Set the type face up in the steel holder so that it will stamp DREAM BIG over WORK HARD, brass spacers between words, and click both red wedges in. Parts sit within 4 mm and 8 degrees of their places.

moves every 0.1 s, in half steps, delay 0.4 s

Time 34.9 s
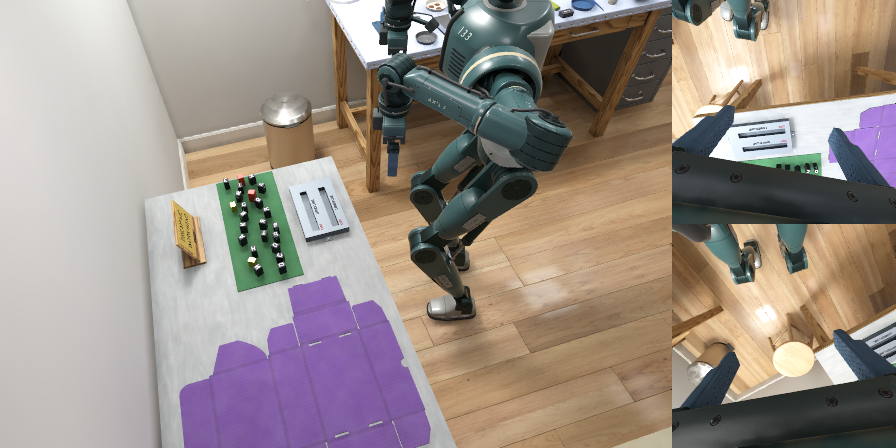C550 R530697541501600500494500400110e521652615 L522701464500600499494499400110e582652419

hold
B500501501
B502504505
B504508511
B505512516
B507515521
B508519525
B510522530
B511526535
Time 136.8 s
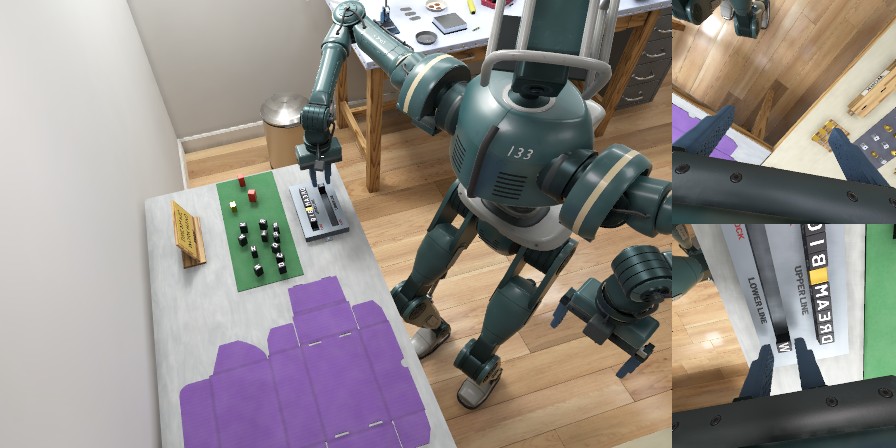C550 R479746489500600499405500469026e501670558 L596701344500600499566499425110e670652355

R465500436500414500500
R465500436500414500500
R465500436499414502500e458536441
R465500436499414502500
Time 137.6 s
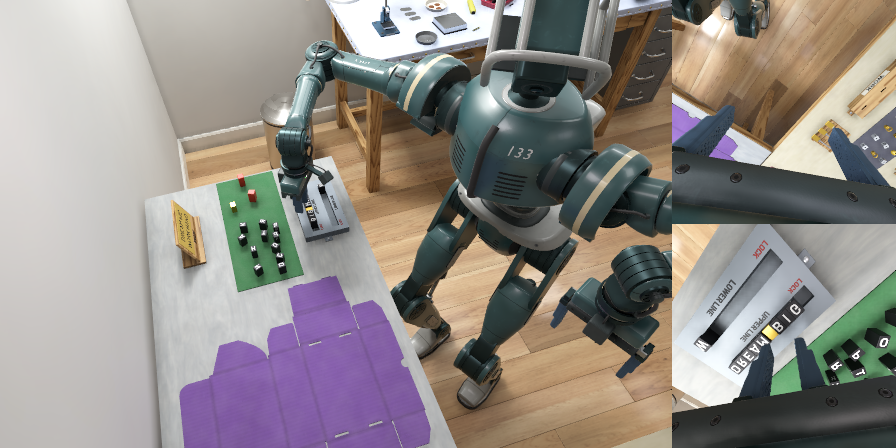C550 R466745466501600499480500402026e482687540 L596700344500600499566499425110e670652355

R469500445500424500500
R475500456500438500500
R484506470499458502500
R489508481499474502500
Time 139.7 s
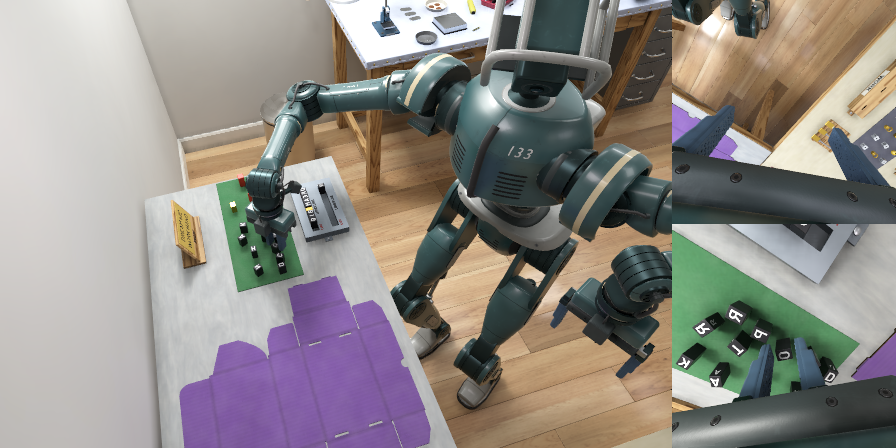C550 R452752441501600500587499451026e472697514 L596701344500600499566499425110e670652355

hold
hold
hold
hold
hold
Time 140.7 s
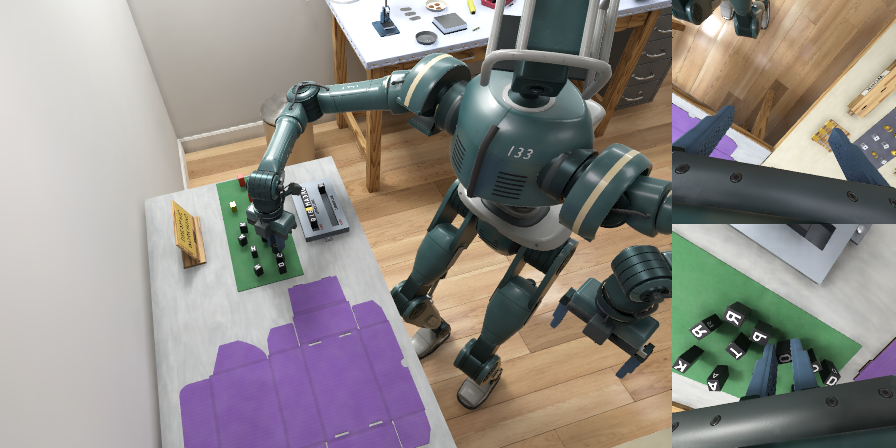C550 R452753441501600500587499451017e472698514 L596701344500600499566499425110e670652355

R508474515500522500500
R516490526500540500500
R524498537500558500500
R532500549500574500500
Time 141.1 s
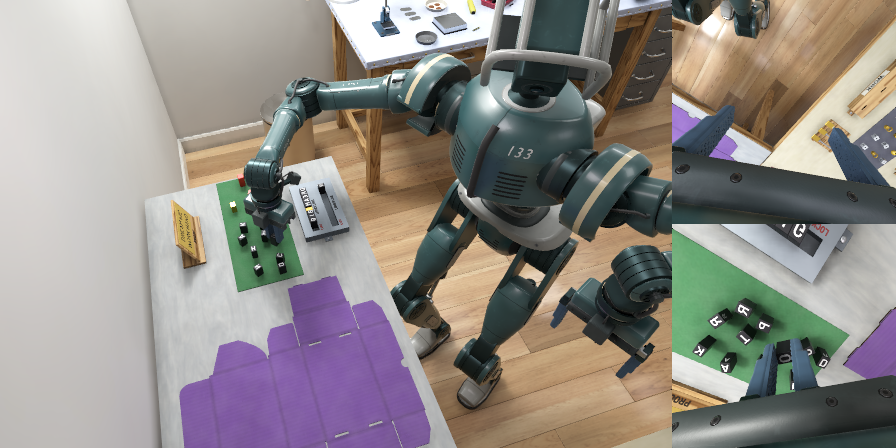C550 R452743442501600499586499449017e471695514 L596701344500600499566499425110e670652355

R537500556500584500500
R536500558500588500500
R536500558501590498500
R539500557499590497500
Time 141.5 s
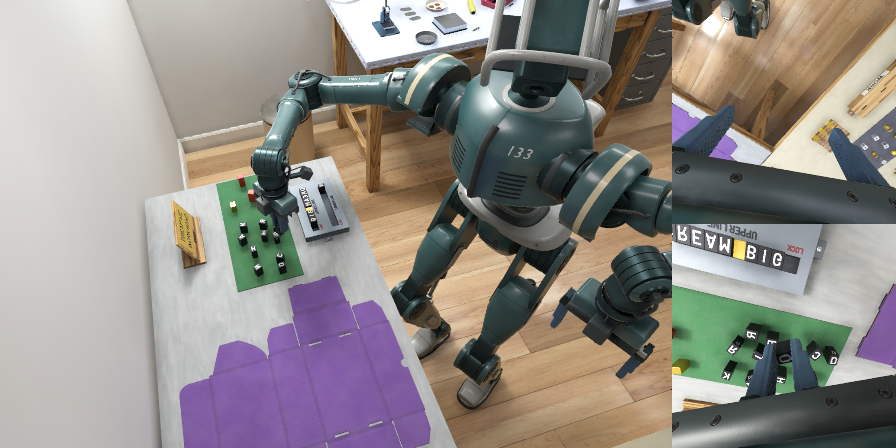C550 R456741448500600499563499423017e473693520 L596701344500600499566499425110e670652355

R539500557498590499500
R537500556500590500500
R536500558501590498500
R538500559501588498500
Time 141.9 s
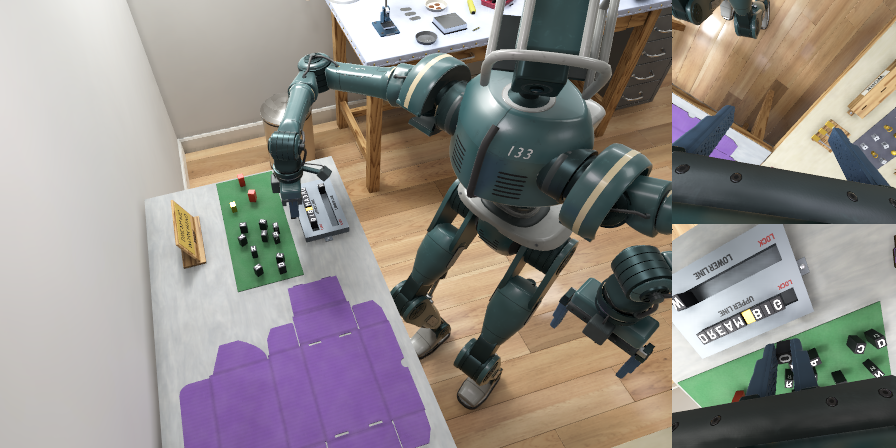C550 R465741461500600500502500400017e478690533 L596701344500600499566499425110e670652355

R539500557500588500500
R532500549500576500500
R527500540500564500500e540470533
R520504528501544498500e527484522
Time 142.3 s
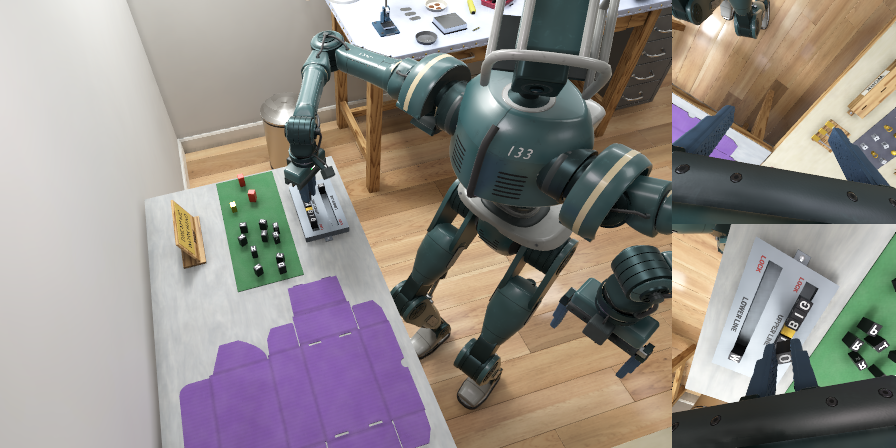C550 R473741474501600500438500421017e486682546 L596701344500600499566499425110e670652355

R510510516500526500500
R503530508500512500500
R501544503
R500530500
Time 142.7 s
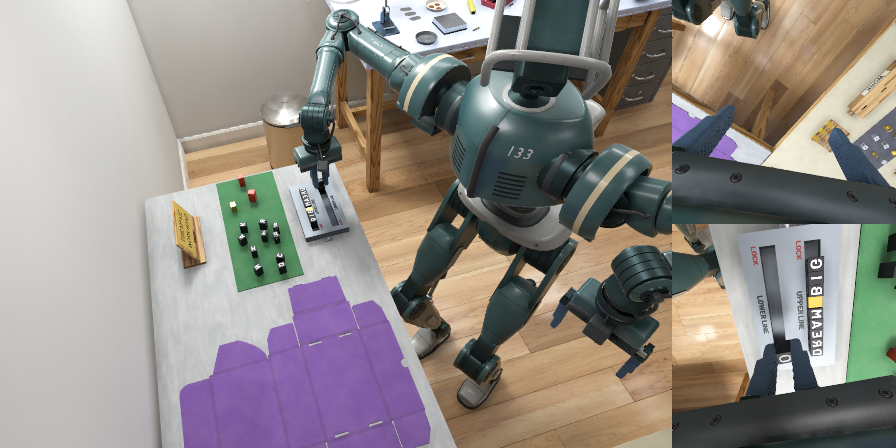C550 R480741484500600500407500463017e496673555 L596701344500600499566499425110e670652355

R500508500500500500500
hold
hold
R500500500
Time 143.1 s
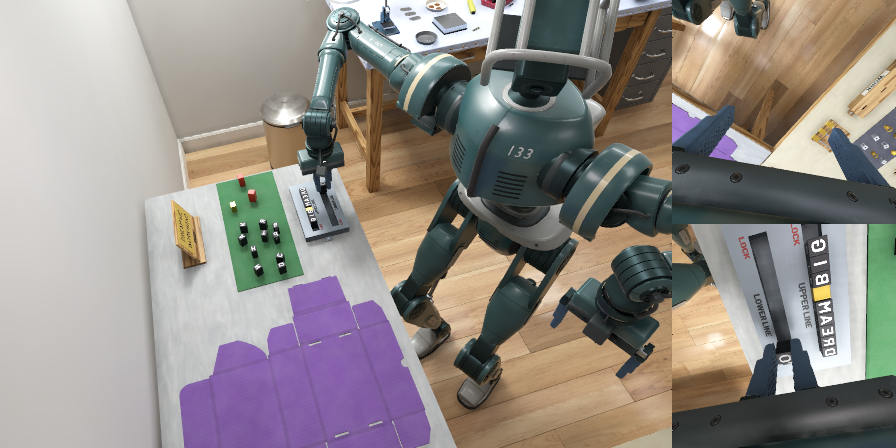C550 R480748485501600500404501471017e497673556 L596701344500600499566499425110e670652355

R499502502
R499506502
R497508501500502500500
R498510499
R500510500
R499512502
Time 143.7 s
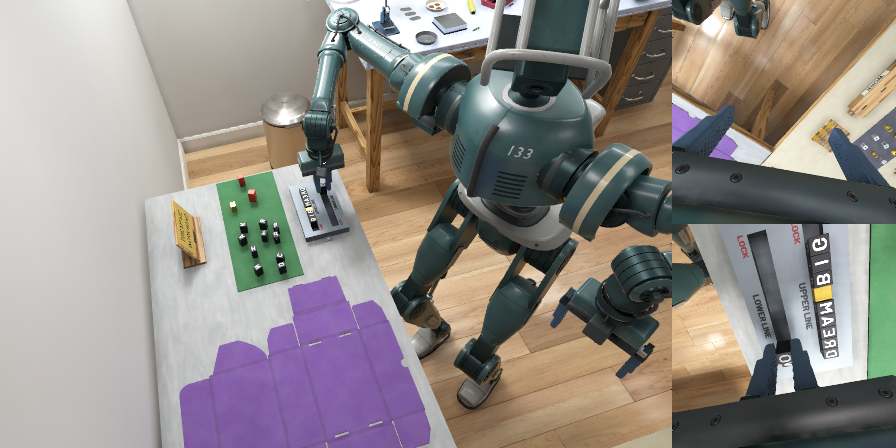C550 R480748485501600500404500471017e497673556 L596701344500600499566499425110e670652355

R498510504
R499510502
hold
R500502500
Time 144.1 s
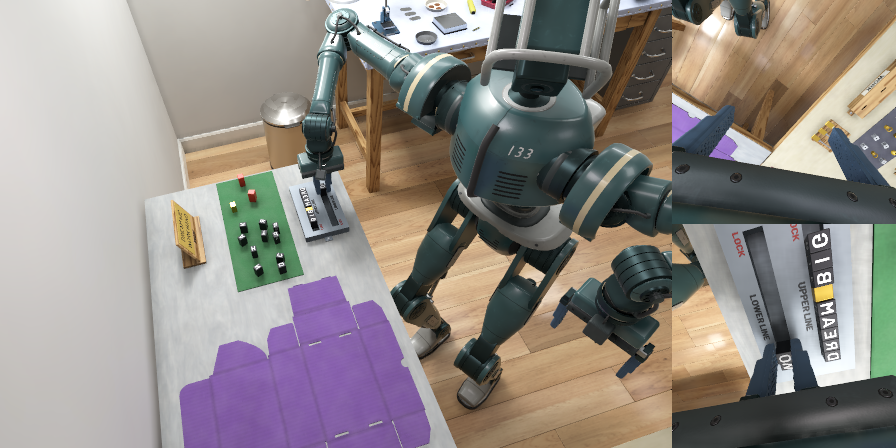C550 R480750486501600500404501472017e497673556 L596701344500600499566499425110e670652355

hold
hold
R499502502500500500510
R499502502500500500509
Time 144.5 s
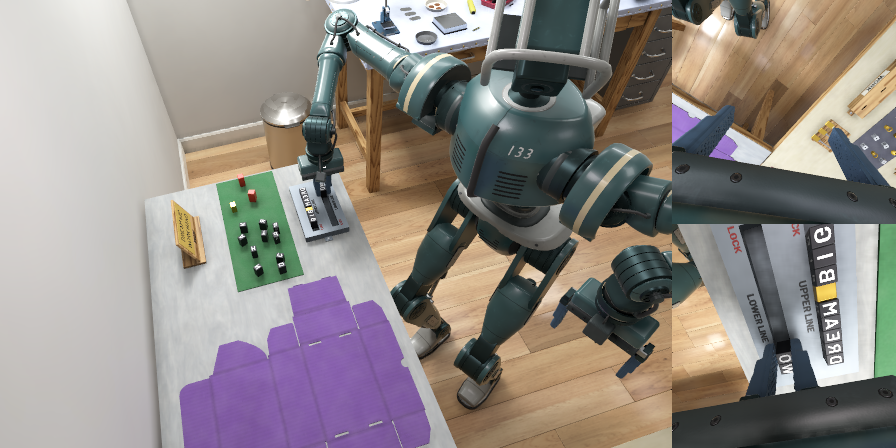C550 R480752486501600500404500472017e496673556 L596701344500600499566499425110e670652355

hold
hold
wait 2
R500476500
R499454497
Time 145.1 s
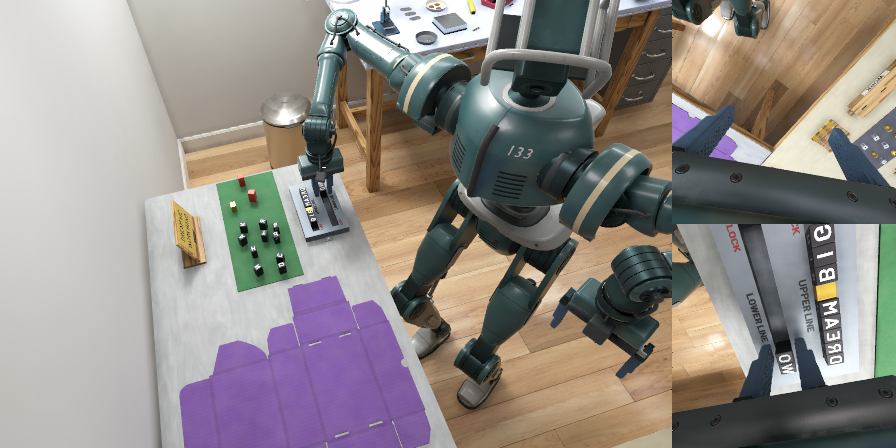C550 R480753486501600500404500472026e496673556 L596701344500600499566499425110e670652355

R491462491500504500500
R477482484500508500500
R457494470500514500500
R440500459500522500500
R424500447500528500500
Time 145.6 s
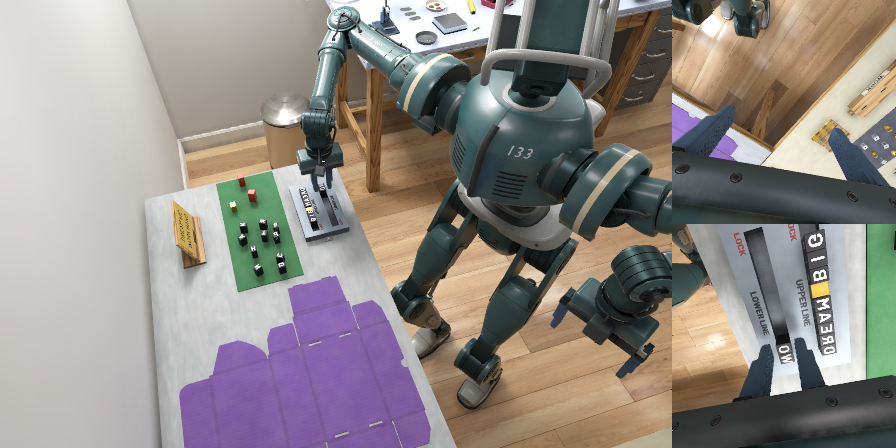C550 R480747486500600500404500473026e498672556 L596700344500600499566499425110e670652355

R414500440500530500500
R408500437500532500500
R410500438499532502500
R422500446499528502500
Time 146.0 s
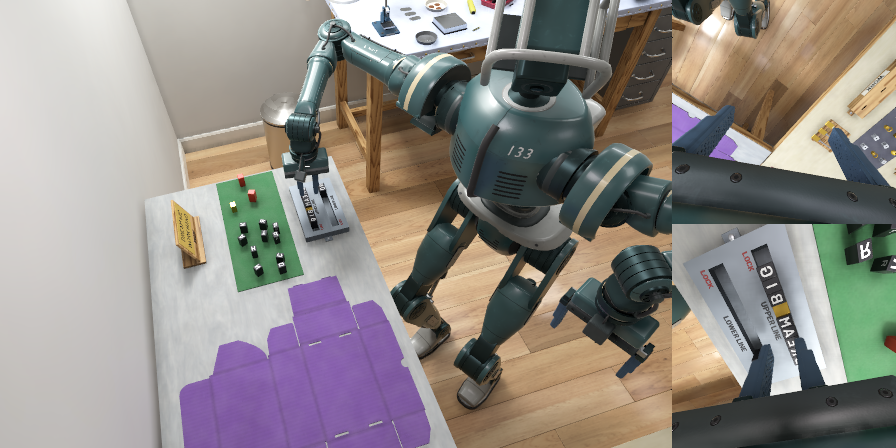C550 R469745479501600500401501486026e491678551 L596701344500600499566499425110e670652355

R435500455499524502500
R453504468501516503500
R471508481502510501500
R488508492
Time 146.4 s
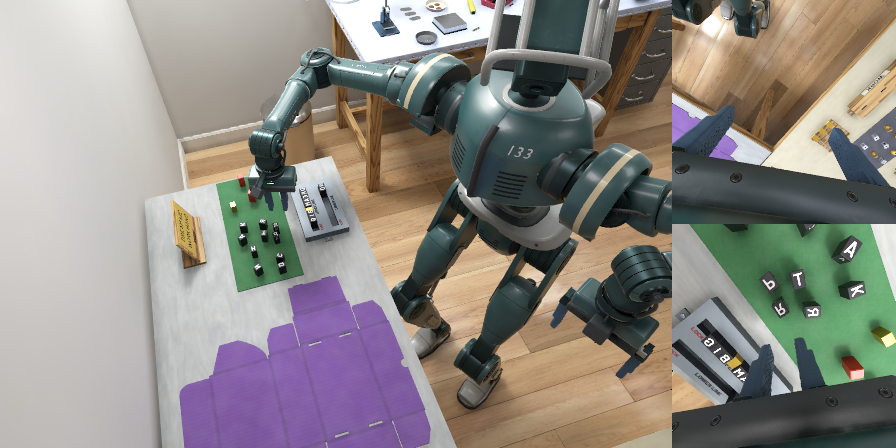C550 R450745465501600499400501509026e480688537 L596701344500600499566499425110e670652355

R496504498499502502500
hold
hold
R502510501
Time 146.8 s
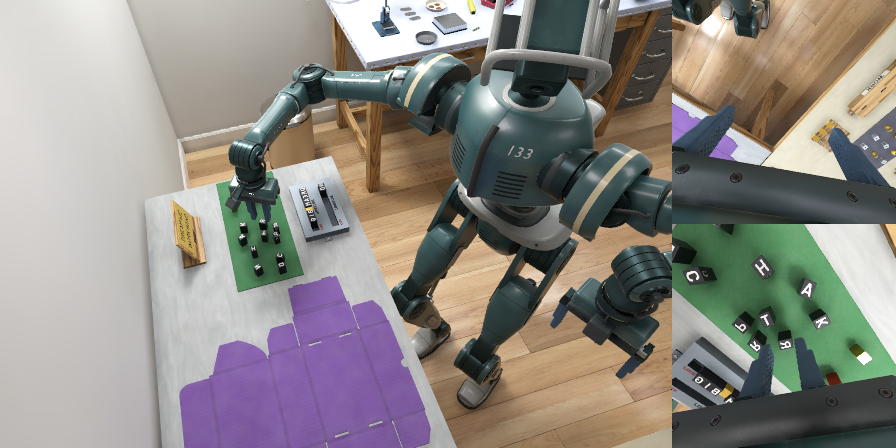C550 R441746459501600500402501520026e475693526 L596701344500600499566499425110e670652355

R502520501500498500500
R500528500
R498530499
R500520500
